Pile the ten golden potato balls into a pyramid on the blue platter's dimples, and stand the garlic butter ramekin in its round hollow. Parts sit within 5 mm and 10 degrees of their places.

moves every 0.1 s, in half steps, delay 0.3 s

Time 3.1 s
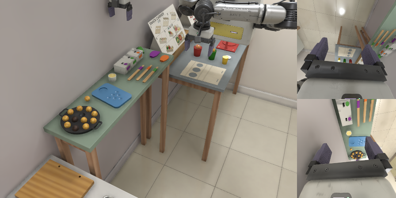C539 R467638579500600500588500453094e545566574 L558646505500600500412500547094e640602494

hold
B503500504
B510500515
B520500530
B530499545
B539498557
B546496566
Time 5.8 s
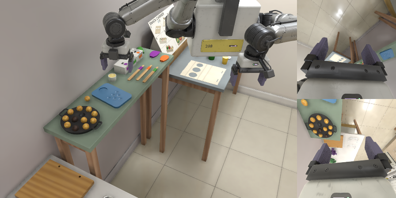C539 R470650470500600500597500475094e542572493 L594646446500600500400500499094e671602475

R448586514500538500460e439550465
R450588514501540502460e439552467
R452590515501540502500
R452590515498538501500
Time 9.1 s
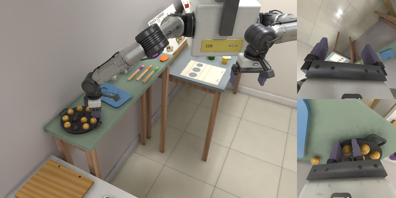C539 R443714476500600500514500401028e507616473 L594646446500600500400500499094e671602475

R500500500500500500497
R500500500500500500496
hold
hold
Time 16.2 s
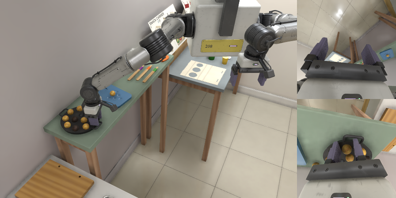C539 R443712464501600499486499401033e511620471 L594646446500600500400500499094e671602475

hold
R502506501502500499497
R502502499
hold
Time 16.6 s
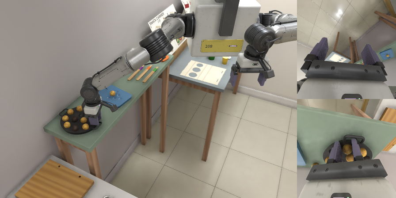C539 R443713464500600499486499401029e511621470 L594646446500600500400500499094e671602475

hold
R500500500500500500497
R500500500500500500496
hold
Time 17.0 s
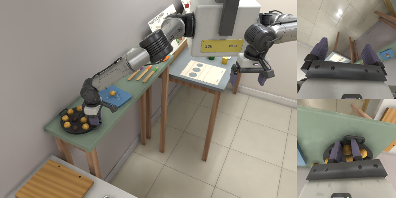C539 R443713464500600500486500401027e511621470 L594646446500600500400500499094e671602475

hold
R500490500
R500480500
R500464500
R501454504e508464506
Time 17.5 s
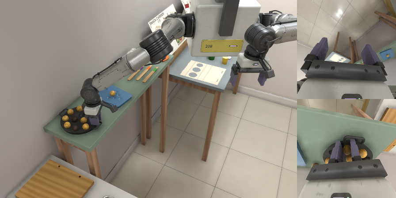C539 R443713464500600500486500401023e511621470 L594646446500600500400500499094e671602475

R510460520500506500500
R520474542500512500500
R530486564500518500500
R536488579500524500500e515462508
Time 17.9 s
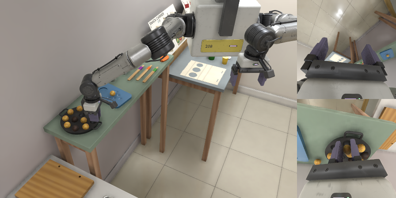C539 R444707464500600500486500401023e512616471 L594646446500600500400500499094e671602475

R540492587502524499500e511462511
R540496589502524499500
R540500587500526500500
R539504585500526500500
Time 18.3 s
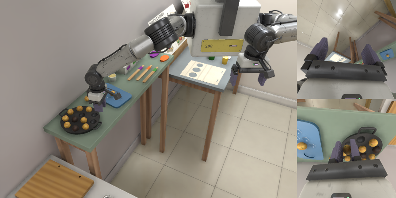C539 R450702479500600499471499404023e516606473 L594646446500600500400500499094e671602475

R535508576501522498500e486482510
R530510566501518498500
R521510546500512500500
R514510527500508500500
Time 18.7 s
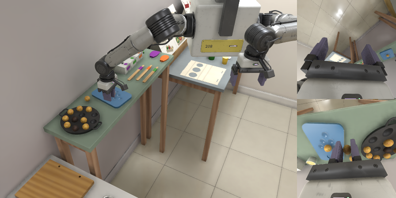C539 R459702497500600499454499411023e515602475 L594646446500600500400500499094e671602475

R506506513
hold
hold
hold
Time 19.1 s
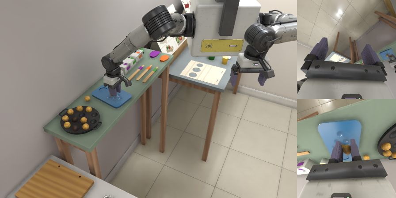C539 R462704506500600499447499415023e513601476 L594646446500600500400500499094e671602475

R499516498
R499530498
R500536500
R500530500
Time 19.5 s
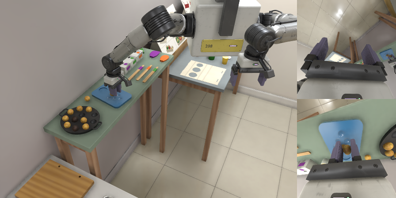C539 R462706506500600499447500415023e512602476 L594646446500600500400500499094e671602475

R500522500
R500512500500500500513
hold
hold
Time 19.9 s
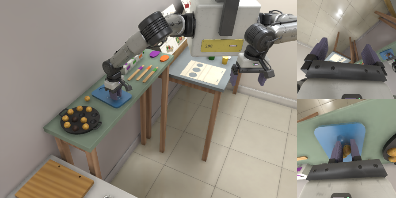C539 R462712506500600500447500415023e510607475 L594646446500600500400500499094e671602475

R500500500
hold
hold
R500492500
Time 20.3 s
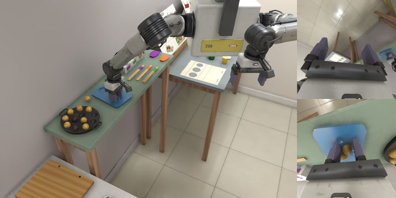C539 R462713506500600500447500415036e509607475 L594646446500600500400500499094e671602475

R500480500
R500468500
R499462496
R490468478500498500500e518478504
R478480456500494500500e518492497
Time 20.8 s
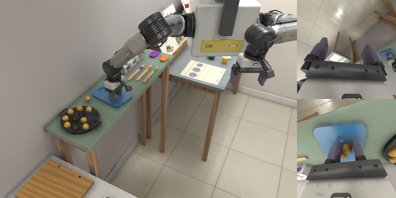C539 R462711506500600500447500415036e510606475 L594646446500600500400500499094e671602475

R465488433500492500500e514508492
R460492420500492500500e511518489
R456494413500490500500e507524488
R456496413500490500500e499528490
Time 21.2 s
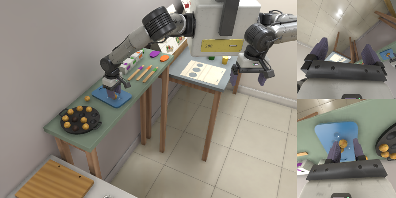C539 R459704500500600500449500414036e514603475 L594646446500600500400500499094e671602475

R456500413500490500500
R456504413500490500500
R456506413500490500500
R456508414499490502500
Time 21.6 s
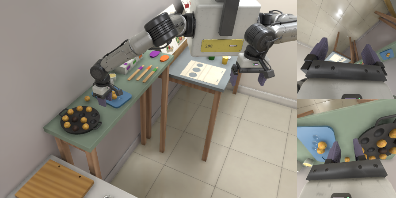C539 R450703481500600500455500411036e515609472 L594646446500600500400500499094e671602475

R461512424499490502500e475536499
R466514435498492501500
R475512455498494501500
R484510473
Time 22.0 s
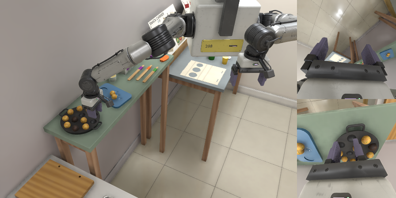C539 R442704465500600501461501408036e512617471 L594646446500600500400500499094e671602475

R494506487
hold
hold
hold
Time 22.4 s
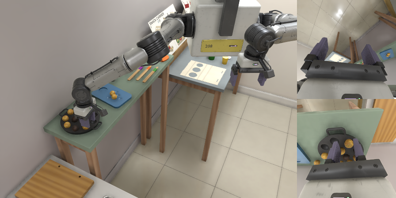C539 R437707454500600500465500406036e508623471 L594646446500600500400500499094e671602475

hold
R500512500
R498524501
R499530502
R500526500499498498497
R500518500500498500496
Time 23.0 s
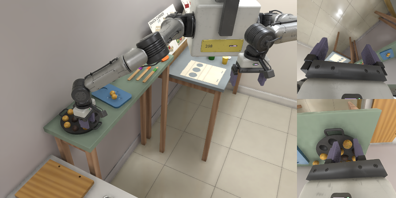C539 R437708454500600500465500406036e507625471 L594646446500600500400500499094e671602475

R500510500500500500500
R500504500500500500497
hold
R500500500500500500497
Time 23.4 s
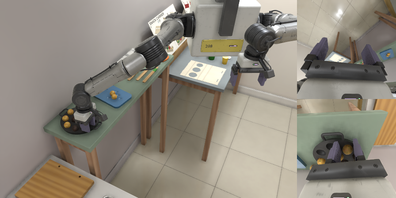C539 R436713454500600500466500406032e506628471 L594646446500600500400500499094e671602475

hold
hold
hold
R500500500500500500497
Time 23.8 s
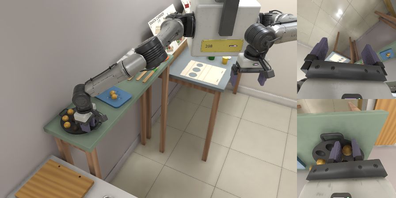C539 R436714454500600500466500406027e506628471 L594646446500600500400500499094e671602475

R500500500500500500496
hold
hold
R500490500
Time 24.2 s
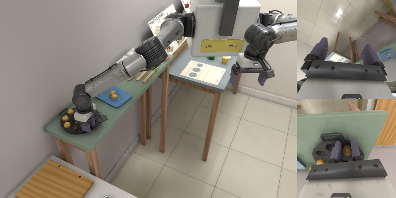C539 R436714454500600500466500406024e506628471 L594646446500600500400500499094e671602475

R500478500
R500462500e507472502
R501456504e507464504
R510464520500494500500e513462503
R522478544500484500500e519458503
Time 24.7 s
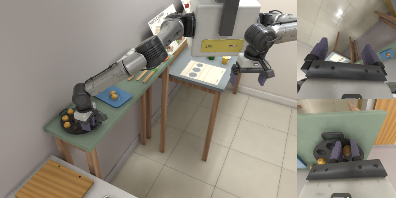C539 R437711454500600500466500406024e507625471 L594646446500600500400500499094e671602475

R534486565500478500500e522450504
R542488578502474499500e521444509
R544490586502472499500
R544494587500470500500
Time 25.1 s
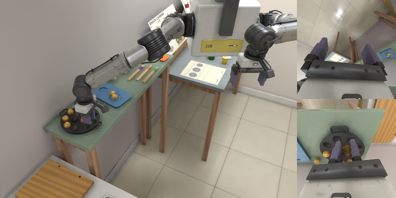C539 R440704460500600499473499404024e510616472 L594646446500600500400500499094e671602475

R545496589500472500500
R544498587502472499500e496448524
R546500587502470499500e487448528
R544502587500470500500e481454530
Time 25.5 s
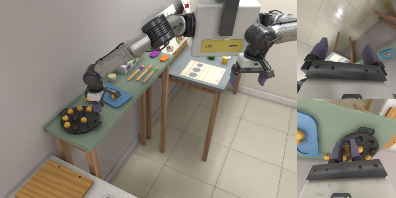C539 R449702478500600499493499400024e513604475 L594646446500600500400500499094e671602475

R545504589500472500500e475458532
R544506587502472499500e470464533
R539508576501474498500e463470533
R534508563501478498500
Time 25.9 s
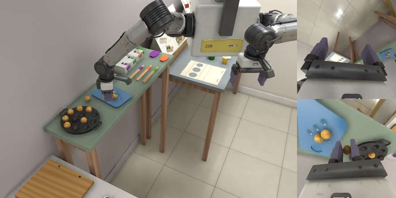C539 R458702497500600499514500401024e509594481 L594646446500600500400500499094e671602475

R523508546500484500500
R514508529500490500500
R508506514
R503502503
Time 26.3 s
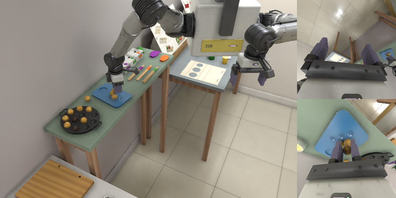C539 R466704512500600500531500405024e502589487 L594646446500600500400500499094e671602475

hold
hold
R498514499
R498528499
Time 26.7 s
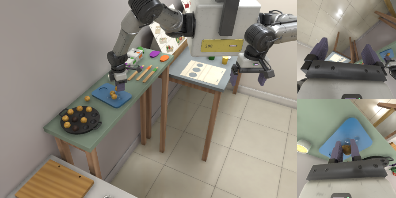C539 R467705515500600500534500406024e501589488 L594646446500600500400500499094e671602475

R500536500
R500532500
R500522500
R500512500500500500514
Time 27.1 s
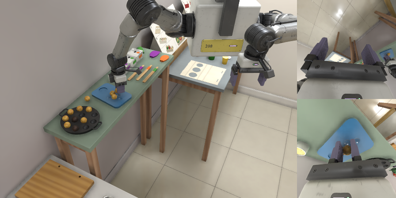C539 R467709515500600500534500406024e498593487 L594646446500600500400500499094e671602475

hold
hold
hold
hold
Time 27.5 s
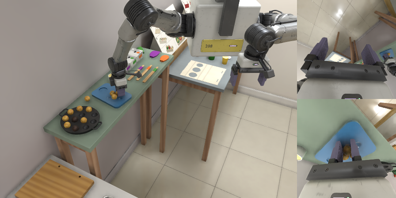C539 R467713515500600500534500406024e497596486 L594646446500600500400500499094e671602475

hold
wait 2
R500492500e502488506
R500480500e507480511
R500468500e515470510
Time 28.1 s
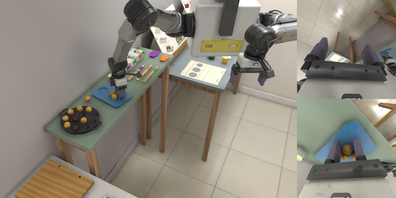C539 R467713515500600500534500406038e497596486 L594646446500600500400500499094e671602475

R497464497
R483470482
R463482464
R444488447
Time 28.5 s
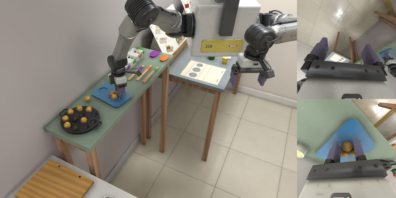C539 R467708515500600500534500406038e499590488 L594646446500600500400500499094e671602475

R434492433
R429494428
R427496429
R426496427
